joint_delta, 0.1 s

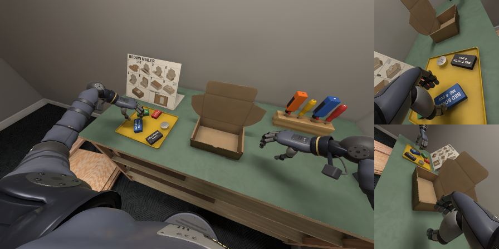R joints 23 52 -17 116 82 -71 -25, 474 -209 1024, 8 15 -98, 49 85 18, 49, tips 15 14 124, 21 79 125, 4 79 126, -12 79 121, -27 82 109. L joints 22 58 -4 75 91 -86 -67, 500 473 964, 1 -3 -100, -52 85 -3, 50, tips 15 -14 124, 21 -79 125, 4 -79 125, -13 -80 121, -28 -82 109. Torso joints 766. Base. Head 19 49. Camera 124 26 1475, 62 22 -75, 33 -94 0

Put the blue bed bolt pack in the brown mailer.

R500500500500500500500499t500500500m500500500r500500500l500500500 L500498499498499501498499t500500499i500500500m500499500 B500500500 E500500
